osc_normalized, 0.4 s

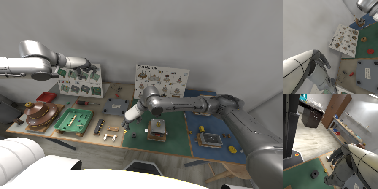R 358 94 138, -2 2 -100, -51 86 3, 46, tips 13 19 134, 25 82 135, 7 82 135, -11 44 71. L 547 383 329, 27 8 -96, -71 69 -14, 21, tips 16 -25 122, 17 -77 124, 7 -47 80, -11 -44 71. Base. Head 7 49. Camera 132 13 685, 65 8 -75, 13 -99 0

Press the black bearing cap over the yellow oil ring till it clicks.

[-0.001, -0.001, -0.324, 0.000, 0.000, 0.000, 0.11, 0.000, 0.000, 0.000, 0.000, 0.000, 0.000, 0.000, 0.000, 0.000, 0.000, 0.000, 0.000, 0.000, 0.000, 0.000, 0.000, 0.000, 0.000, 0.60, 0.000, 0.000, 0.000, 0.000, 0.000, 0.000, 0.000, 0.000, 0.000, 0.000, 0.000, 0.000, 0.000, 0.000, 0.000, 0.000, 0.000]
